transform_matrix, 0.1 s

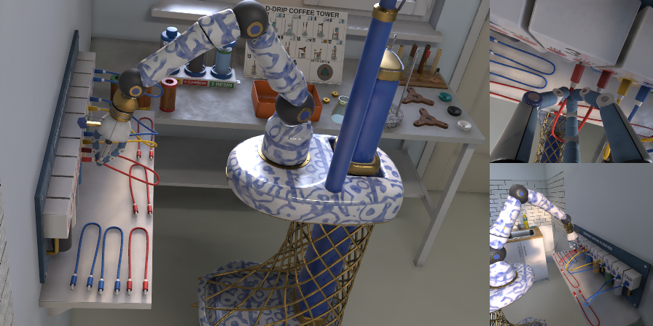R 586 119 189, 29 0 -96, -16 -99 -5, 1, tips 0 -12 145, 5 4 143, -6 4 143. Base. Camera 508 1518 1253, -17 -79 -59, -98 11 14
matrix: 0.943 -0.161 0.291 0.586 -0.170 -0.985 0.003 0.119 0.287 -0.052 -0.957 0.189; gripper: 0.001; thumb: 0.000 -0.012 0.145; index: 0.005 0.004 0.143; middle: -0.006 0.004 0.143
base: 0.000 0.000 0.000

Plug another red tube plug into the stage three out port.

matrix: 0.938 -0.139 0.316 0.589 -0.144 -0.990 -0.008 0.119 0.314 -0.038 -0.949 0.188; gripper: 0.028; thumb: 0.000 -0.023 0.146; index: 0.020 0.012 0.146; middle: -0.021 0.012 0.147
